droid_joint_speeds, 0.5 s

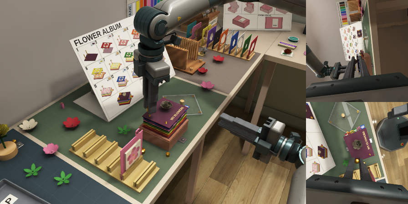R joints 96 16 -104 89 -84 78 -170, 625 -24 124, 0 0 -100, -88 47 0, 19. L joints 7 -1 -80 109 -79 -78 -22, 430 -147 79, 100 -9 0, 0 0 -100, 16. Torso joints 697. Base. Camera 258 531 631, 44 -68 -59, -83 -56 2

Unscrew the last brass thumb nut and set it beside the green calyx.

[0.03, -0.06, -0.06, -0.32, 0.09, -0.01, 1.22, 0.89, 0.00, 0.00, 0.00, -0.01, 0.00, 0.00, 0.01, 0.88, 0.004, 0.000, 0.000, 0.000]
